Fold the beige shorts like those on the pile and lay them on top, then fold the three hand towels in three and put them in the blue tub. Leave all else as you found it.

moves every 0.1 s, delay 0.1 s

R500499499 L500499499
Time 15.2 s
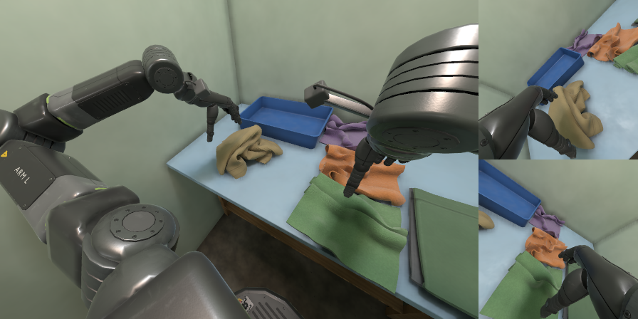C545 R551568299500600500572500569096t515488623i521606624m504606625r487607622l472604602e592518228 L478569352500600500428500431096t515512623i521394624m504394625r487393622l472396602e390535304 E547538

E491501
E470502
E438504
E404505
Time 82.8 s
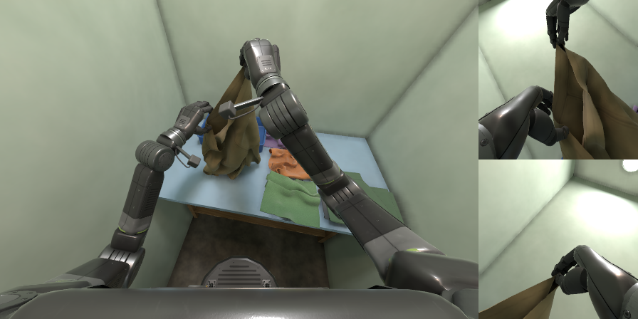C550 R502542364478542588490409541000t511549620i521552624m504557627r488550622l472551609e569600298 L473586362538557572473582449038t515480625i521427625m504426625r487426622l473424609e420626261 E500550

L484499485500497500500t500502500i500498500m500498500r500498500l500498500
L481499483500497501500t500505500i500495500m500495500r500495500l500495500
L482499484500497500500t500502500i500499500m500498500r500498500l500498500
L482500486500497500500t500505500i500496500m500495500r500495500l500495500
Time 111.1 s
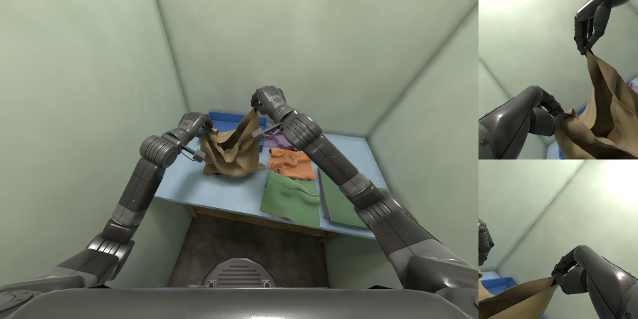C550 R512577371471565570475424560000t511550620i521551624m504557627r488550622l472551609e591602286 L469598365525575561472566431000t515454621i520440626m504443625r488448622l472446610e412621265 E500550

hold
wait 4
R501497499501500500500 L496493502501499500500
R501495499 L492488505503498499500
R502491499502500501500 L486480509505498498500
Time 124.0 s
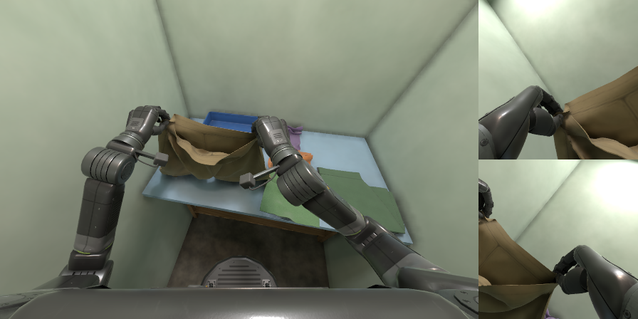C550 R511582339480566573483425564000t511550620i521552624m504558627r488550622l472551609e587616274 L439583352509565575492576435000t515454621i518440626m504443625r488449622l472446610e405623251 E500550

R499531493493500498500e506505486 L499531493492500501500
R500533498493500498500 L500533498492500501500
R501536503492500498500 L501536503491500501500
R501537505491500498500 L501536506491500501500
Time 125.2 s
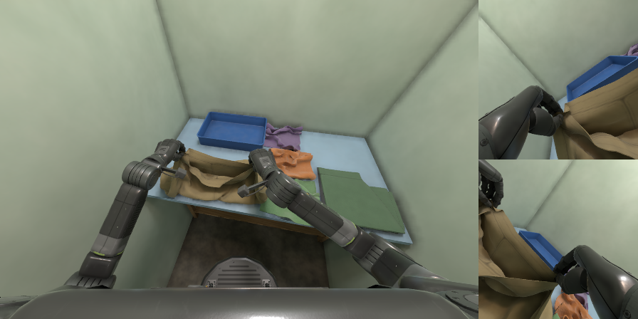C550 R512625344487587548478451584000t511550620i521552624m504558627r488550622l472551609e590620264 L440625358506587549489550414000t515454621i518440626m504443625r488449622l472446610e408625245 E500550

R505529526494500499500 L505529526494502501500
R505528527494500498500e498494514 L505528527494502501500
R505527528495500498500 L505527528494502501500
R505527528495500498500 L505527528495502501500
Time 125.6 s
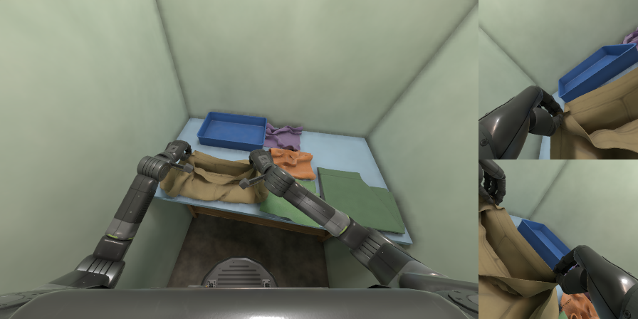C550 R514637354489591540477458588000t511550620i521552624m504558627r488550622l472551609e589619267 L441637367506591541486542410000t515454621i518440626m504444625r488449622l472446610e410625253 E500550

R505526528494500499500 L505527528495502501500
R505524527494500499500 L506526527495502501500
R505523527495500499500 L506525527494503501500
R504522527495500499500 L507524526494503501500
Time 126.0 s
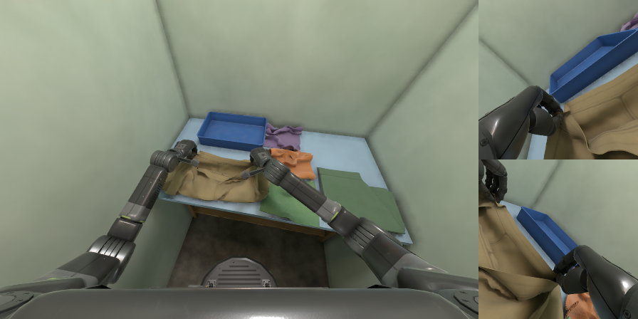C550 R516648365491594533476466591000t511550620i521552624m504558627r488550622l472551609e586617273 L443648378507594534483535408000t515454621i518440626m504444625r488449622l472446610e414622264 E500550

R505519525495500498500 L507521524495502502500
R504516523495500499500 L507518521496502502500
R504512517497500499500 L505512516497502501500
R502507511498500499500 L503508511
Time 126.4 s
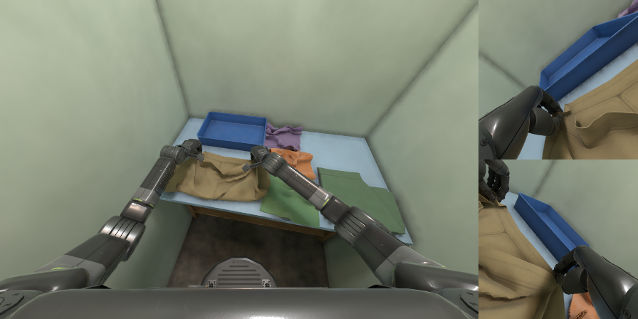C550 R517656374493596526476473593000t511550620i521552624m504558627r488550622l472551609e581614280 L446657387506596527479527406000t515454621i518440626m504444625r488449622l472446610e418618275 E500550

R501503505 L502504506499500500500
hold
hold
hold
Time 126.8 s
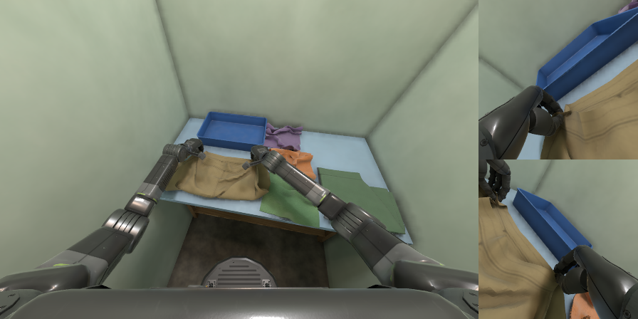C550 R518658377494597525475474593000t511550620i521552624m504558627r488550622l472551609e579613282 L447659390506597525479526406000t515454621i518440626m504444625r488449622l472446610e420616279 E500550

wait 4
L500499500500501500500t503483492i502518494m501506497r500498500l500499500
Lt501497499i502509497m501502499r500495500l500496500
Lt500509503i502502499m500498500r500492500l499493500
L500498500t499513503i500498499m500495500r500492500l500492500
L499498500i500500499m500497500r500496500l500496500
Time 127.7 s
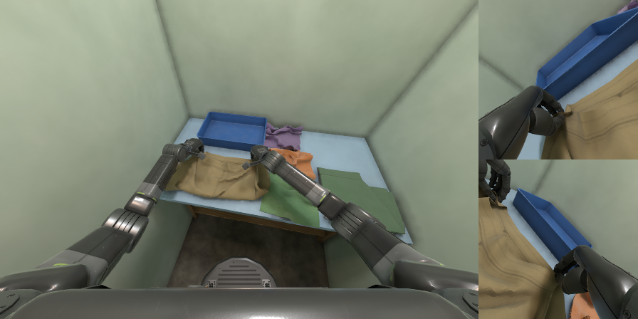C550 R518658377494597525475474593000t511550620i521552624m504558627r488550622l472551609e579613282 L447659390506597525478526406000t516456622i521441626m504444625r488445622l472443610e420615279 E500550

Lt499512501i500495500m500494500r500494500l501494500
L499499500t500504500i500498500m500498500r500498500l500498500
L499496500500500501500t500505499i500494500m500494500r500493500l500493500
L498493499499500501500t500500499i500498500m500498500r500498500l500497500
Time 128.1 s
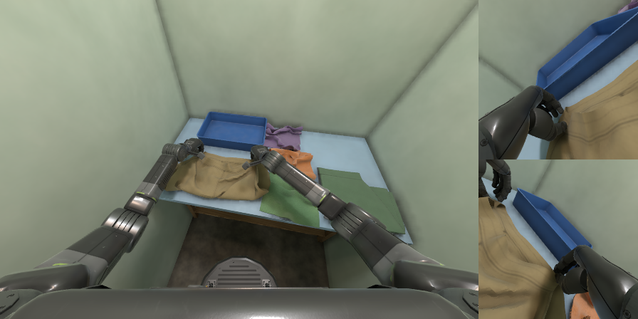C550 R518658377494597525475474593000t511550620i521552624m504558627r488550622l472551609e579613282 L446659390506597525478526406017t515470625i521438625m504438625r488438622l472436610e420615280 E500550

L496487498498500501500t500506500i500493500m500494500r500493500l500493500
L495482497497500501500t500503500i500497500m500497500r500497500l500497500
L496479496496500501500t500506500i500494500m500494500r500494500l500494500
L498480495496501501500t500502500i500498500m500498500r500498500l500498500
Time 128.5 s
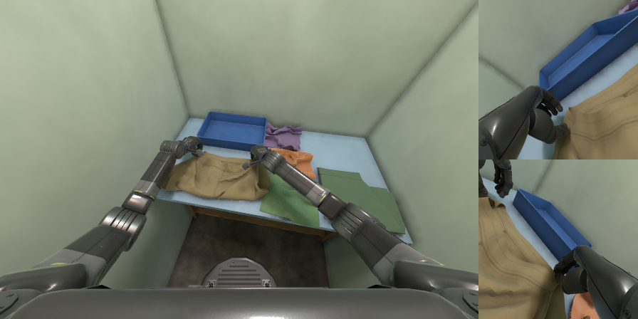C550 R518658377494597525475474593000t511550620i521552624m504558627r488550622l472551609e579613282 L445655390505597523478523405026t515474624i521433625m504433625r488432622l472430610e419614280 E500550

L499481494497502500500t500505500i500496500m500496500r500496500l500496499
L501482493497503500500t500503500
L501482491497504501500t500504500i500496500m500496500r500496500l500496500
L502482490497505501500
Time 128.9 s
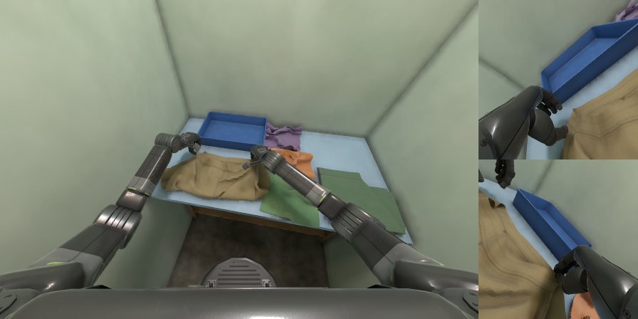C550 R518658377494597525475474593000t511550620i521552624m504558627r488550622l472551609e579613282 L444648388505598518476519405034t515478624i521429625m504429625r488428622l472426609e416612281 E500550

L502484490497505501500
L504486491498506501500
L503489492498505501500
L502492494499503500500
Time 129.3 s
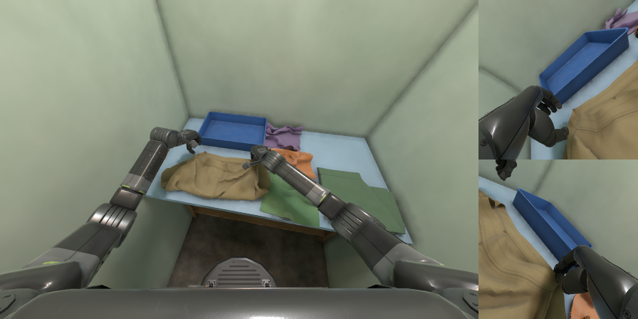C550 R518658377494597525475474593000t511550620i521552624m504558627r488550622l472551609e579613282 L445642384504599514469515406039t514480624i521426625m504426625r487426622l472423609e413611281 E500550

L501495496
hold
hold
hold
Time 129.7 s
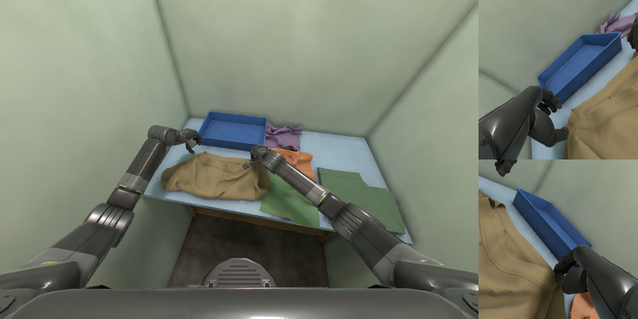C550 R518658377494597525475474593000t511550620i521552624m504558627r488550622l472551609e579613282 L445640383505599513466514407039t514480624i521426625m504426625r487425622l472423609e412610281 E500550

L500499500500497500500t501501500m500499500r500499500
L500499500500493500500i500499500l500499500
L499500501500489500500
L498501501500485500500t500501500m500499500r500499500
L498502501500483500500i500499500
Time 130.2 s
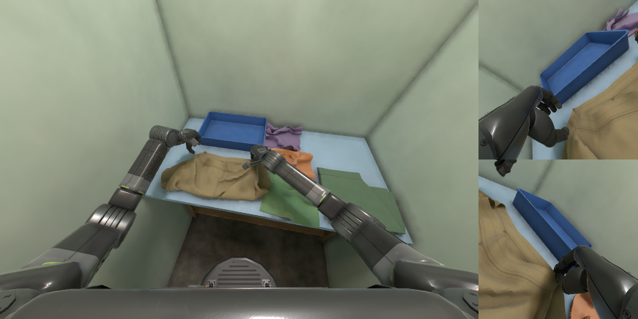C550 R518658377494597525475474593000t511550620i521552624m504558627r488550622l472551609e579613282 L445641383504599513474514404040t515481624i521425625m504425625r487425622l472423610e413611281 E500550

L498502501500483500500t500502500m500499500l500499500
L499502502500483500500
L498503502500483500500i500499500r500499500
L499504502500483501500
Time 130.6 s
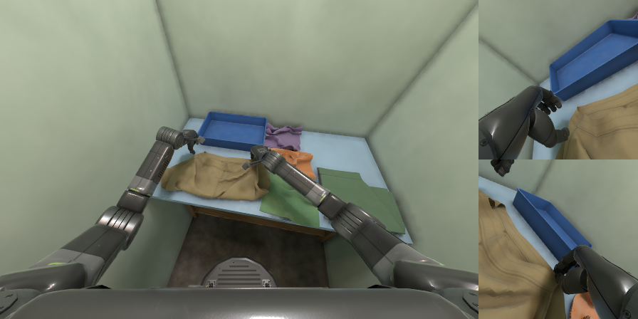C550 R518658377494597525475474593000t511550620i521552624m504558627r488550622l472551609e579613282 L444642384501599514497514401043t515482624i521425625m504424625r487424622l472422610e418614280 E500550

L498505502500483501500
L498505502500483501500
L498505502500483500500
L499505502500483500500e514499507
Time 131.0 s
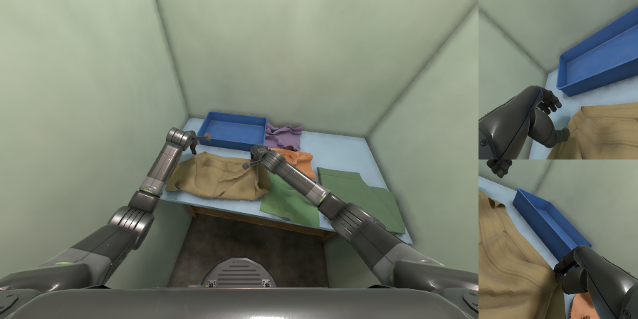C550 R518658377494597525475474593000t511550620i521552624m504558627r488550622l472551609e579613282 L443644385497599513520513403044t515483624i521424625m504424625r487423622l472422610e424615281 E500550

L499505502500483500500e508495509
L500506503500483501500e505492511
L499507503500482501500e506491512
L499508503500483500500e511492512
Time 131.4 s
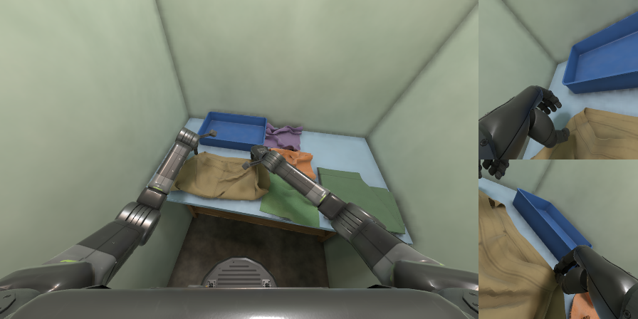C550 R518658377494597525475474593000t511550620i521552624m504558627r488550622l472551609e579613282 L442647386494599512542513410044t515483624i521424625m504424625r487423622l472422610e428614284 E500550

L499508503500483500500
L499510503500483500500
L499511503500483501500
L499510503500484501500
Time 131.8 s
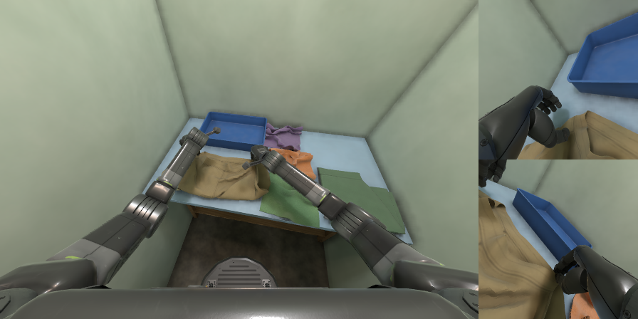C550 R518658377494597525475474593000t511550620i521552624m504558627r488550622l472551609e579613282 L441651388492599510562513423044t515483624i521424625m504424625r487423622l472422610e434611288 E500550

L500508503500486500500
L500506502500490500500
L499504500500493500500
hold
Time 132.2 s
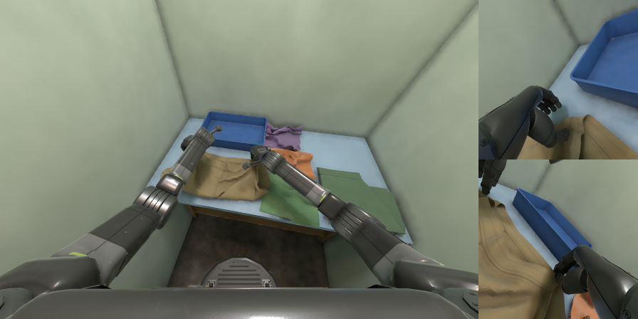C550 R518658377494597525475474593000t511550620i521552624m504558627r488550622l472551609e579613282 L441655389490599508575513436044t515483624i521424625m504424625r487423622l472422610e440607293 E500550

L499500499
hold
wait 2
L501500499
L500503499501499500500
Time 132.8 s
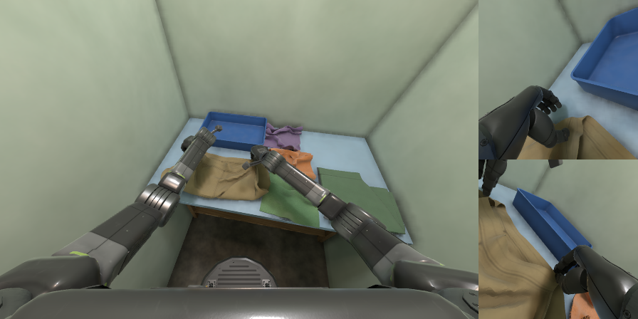C550 R518658377493597525475474593000t511551620i521552624m504558627r488550622l472551609e579613282 L441655389489599508577513438044t515483624i521424625m504424625r487423622l472422610e442607294 E500550

L500505499
L500505499
L500505499
L500505499
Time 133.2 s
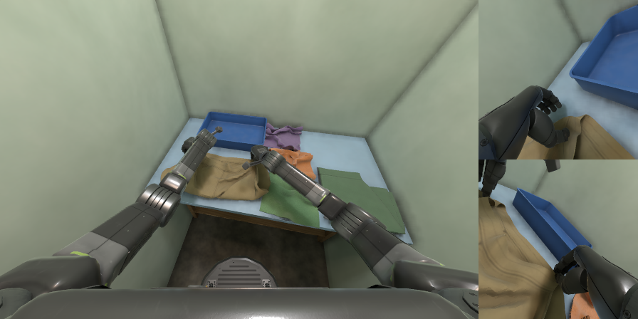C550 R518658377494597525475474593000t511551620i521552624m504558627r488550622l472551609e579613282 L441658389489599509578514439044t515483624i521424625m504424625r487423622l472422610e442607294 E500550

L500505499
L500505499
L500505499
L500505499
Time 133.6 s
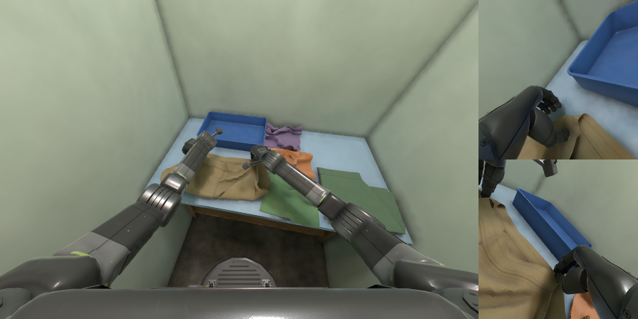C550 R518658377494597525475474593000t511551620i521552624m504558627r488550622l472551609e579613282 L441660390489599509578514439044t515483624i521424625m504424625r487423622l472422610e443606294 E500550

L499505499
L499505499
L500505499
L500499499
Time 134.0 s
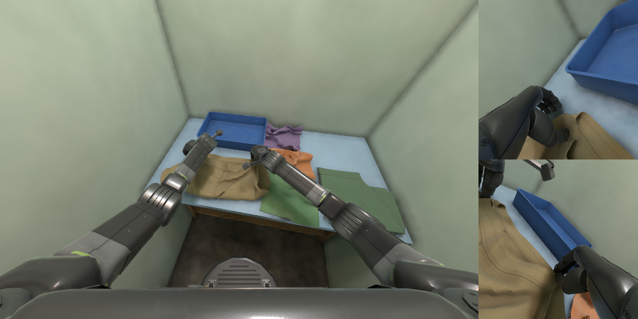C550 R518658377493597525475474593000t511551620i521552624m504558627r488550622l472551609e579613282 L441662390489599509578514439044t515483624i521424625m504424625r487423622l472422610e443606294 E500550

Lt501500501
hold
hold
hold
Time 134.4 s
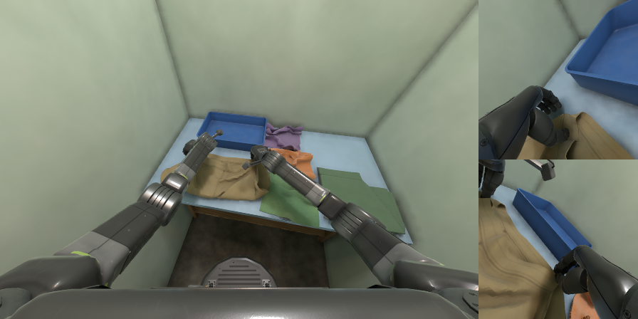C550 R518658377493597525475474593000t511551620i521552624m504558627r488550622l472551609e579613282 L441662390489599509578514439043t515482625i521424625m504424625r487423622l472422610e443606294 E500550

hold
Lt501501500
L498499499
L495500499
L494500500
L493499500
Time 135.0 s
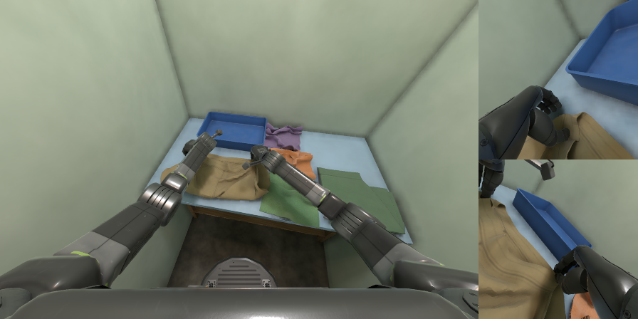C550 R518658377493597525475474593000t511551620i521552624m504558627r488550622l472551609e579613282 L440662390489599509578514439044t516483625i521424625m504424625r487423622l472422610e443606294 E500550

L493499500500499501500
L493500500t499499500
L494499500
L494499500
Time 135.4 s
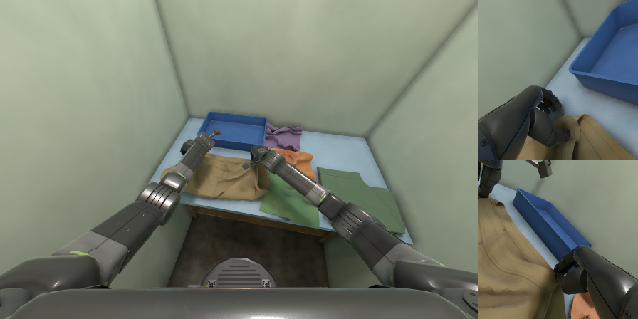C550 R518658377493597525475474593000t511551620i521552624m504558627r488550622l472551609e579613282 L438662390489599508578514439045t516484625i521424625m504424625r487423622l472422610e442606294 E500550

L493499500t499498499
L493499500t498498499
L493499500
L494499501t499498500
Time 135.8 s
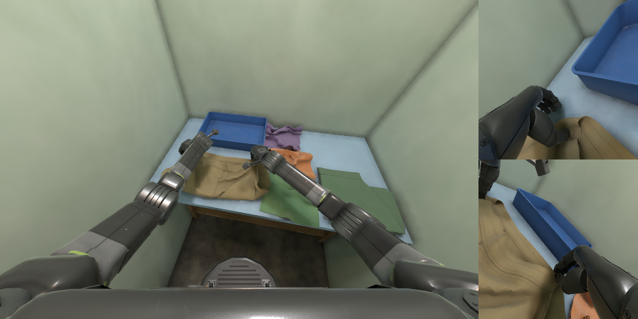C550 R518658377493597525475474593000t511551620i521552624m504558627r488550622l472551609e579613282 L435662390489599508578514439044t515483624i521424625m504424625r487423622l472422610e441606294 E500550

L494499501
L494499500
L494499500
L494499500
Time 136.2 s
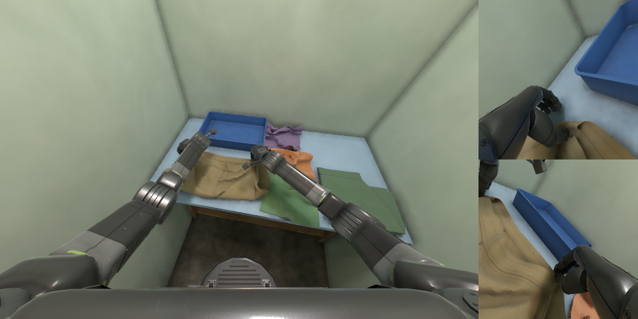C550 R518658377493597525475474593000t511551620i521552624m504558627r488550622l472551609e579613282 L433662391489599508578514439044t515482624i521424625m504424625r487423622l472422610e440605295 E500550

L495499500
hold
hold
hold
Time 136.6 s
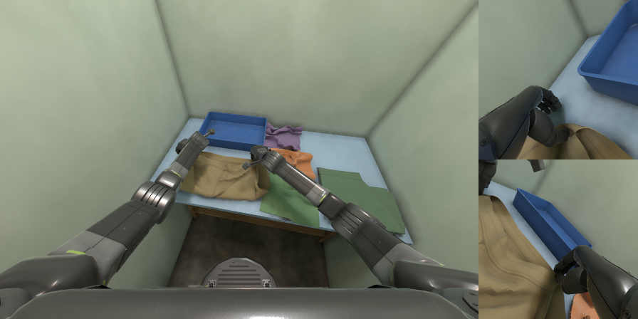C550 R518658377494597525475474593000t511551620i521552624m504558627r488550622l472551609e579613282 L431662391489599508578514439044t515482624i521424625m504424625r487423622l472422610e439605295 E500550

L500496499
L500494498
L501490498
L502488498
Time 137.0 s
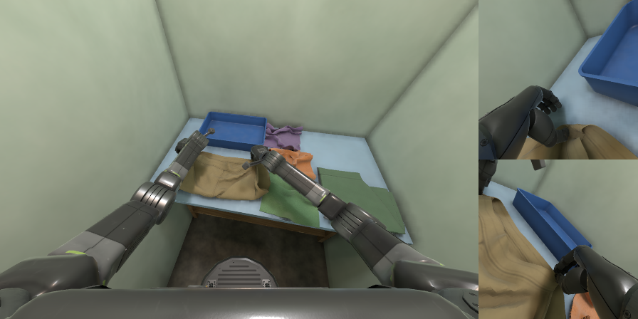C550 R518658377494597525475474593000t511551620i521552624m504558627r488550622l472551609e579613282 L431661391488599508578514440043t515482624i521424625m504424625r487423622l472422610e439605295 E500550

L503487498500501499500t500501500
L503489497
L505491497
L507492496499500499500
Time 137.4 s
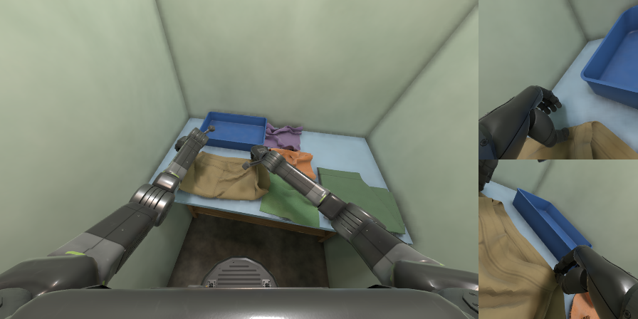C550 R518658377494597525475474593000t511551620i521552624m504558627r488550622l472551609e579613282 L433657391489599508578514439043t515482624i521424625m504424625r487423622l472422610e438606294 E500550

L508493495499500498500
L508494495499500498500
L506496495499500499500
L505497496
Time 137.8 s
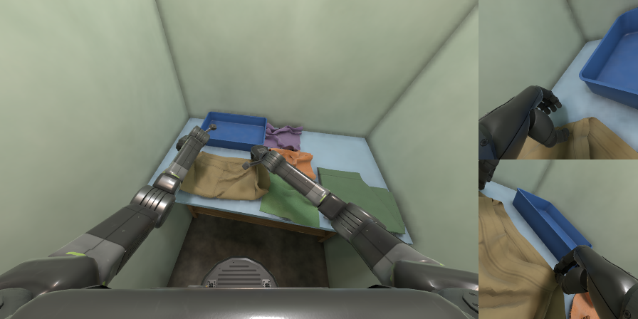C550 R518658377494597525475474593000t511551620i521552624m504558627r488550622l472551609e579613282 L436655389491599507578511439043t515482624i521424625m504424625r487423622l472422610e438607293 E500550

hold
hold
hold
L503499499500500499500
L505499499
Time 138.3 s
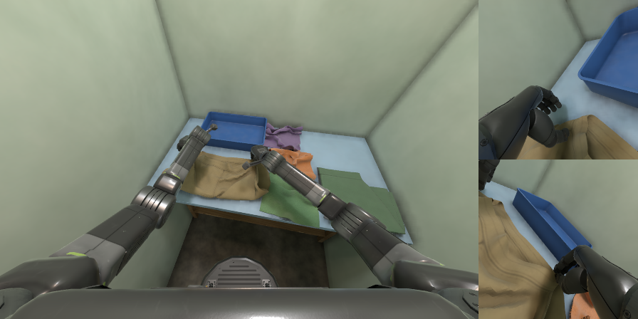C550 R518658377494597525475474593000t511551620i521552624m504558627r488550622l472551609e579613282 L437654388492599507578511439043t515482624i521424625m504424625r487423622l472422610e439607293 E500550

L508500499
L510500498499500499500
L511500498
L510500498
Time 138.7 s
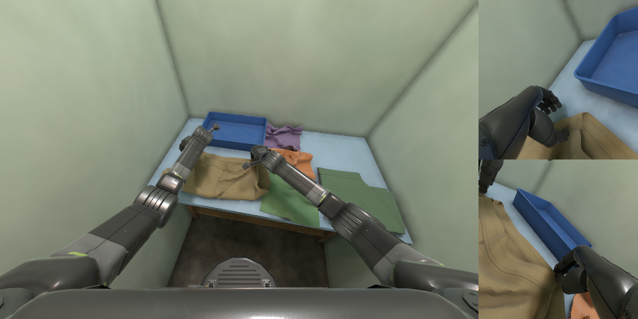C550 R518658377494597525475474593000t511551620i521552624m504558627r488550622l472551609e579613282 L440655388493600506578509439043t515482624i521424625m504424625r487423622l472422610e440607293 E500550

L507500498
L505500498
hold
hold
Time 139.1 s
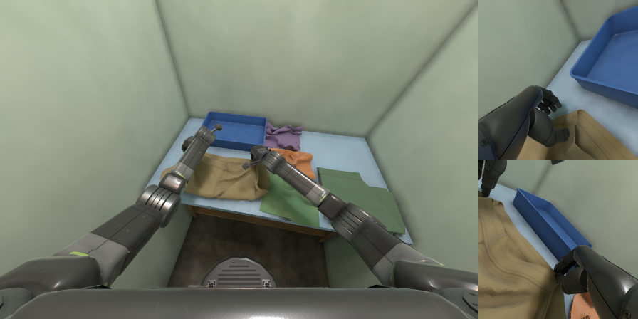C550 R518658377493597525475474593000t511551620i521552624m504558627r488550622l472551609e579613282 L443655388493600506578509439043t515482624i521424625m504424625r487423622l472422610e442607293 E500550

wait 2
L500501499
L500503499
L500505499
L500505499
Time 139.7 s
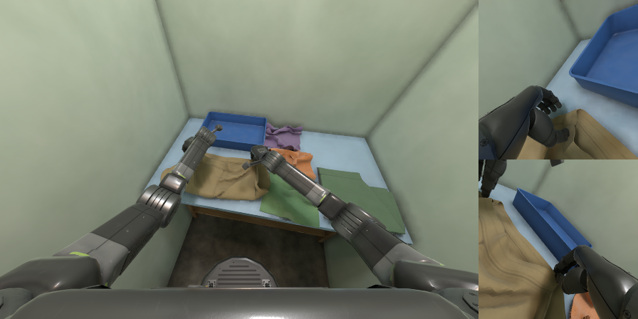C550 R518658377493597525475474593000t511551620i521552624m504558627r488550622l472551609e579613282 L443656388493600506578509439043t515482624i521424625m504424625r487423622l472422610e443607293 E500550

L500505499
L500505499
L499505499
L499505499
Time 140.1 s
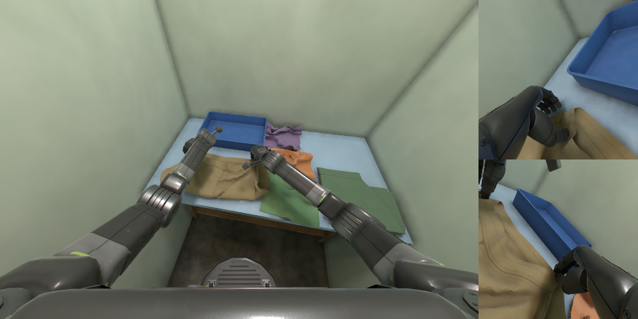C550 R518658377494597525475474593000t511551620i521552624m504558627r488550622l472551609e579613282 L443659388493600506578509439043t515482624i521424625m504424625r487423622l472422610e443607293 E500550

L500505499
L500505499
L500505499
L499505499
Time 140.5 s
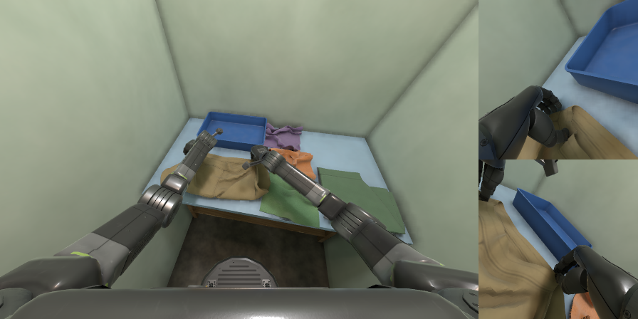C550 R518658377494597525475474593000t511551620i521552624m504558627r488550622l472551609e579613282 L443661388493600506578509439044t515482624i521424625m504424625r487423622l472422610e443607293 E500550

L500505499
L499506499t501500500
L500499499
L499498498
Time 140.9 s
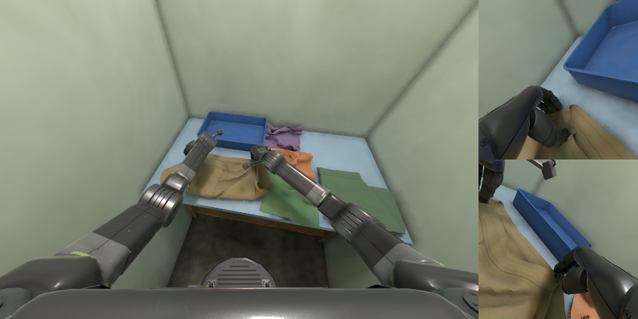C550 R518658377493597525475474593000t511551620i521552624m504558627r488550622l472551609e579613283 L443663389493600506578509438044t514483624i521424625m504424625r487423622l472422610e444607294 E500550

hold
Lt501500501
L500499499500500500500
hold
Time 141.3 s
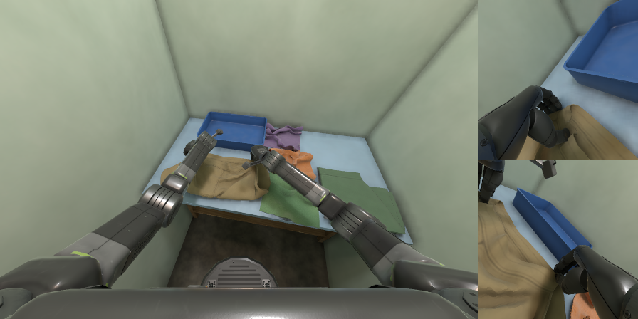C550 R518658377493597525475474593000t511551620i521552624m504558627r488550622l472551609e579613282 L443662388493600505578509439044t515483624i521424625m504424625r487423622l472422610e444607293 E500550

hold
hold
L499500499
L497500499
L494501500499500499500
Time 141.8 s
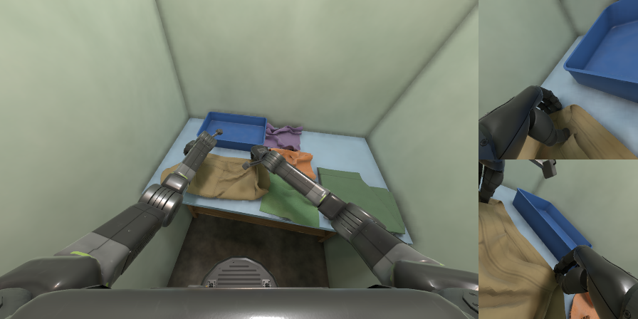C550 R518658377493597525475474593000t511551620i521552624m504558627r488550622l472551609e579613282 L443662388494600505578508438044t515483625i521424625m504424625r487423622l472422610e444607294 E500550

L493501501t500499499
L492501501
L493500501
L492500502500500500500
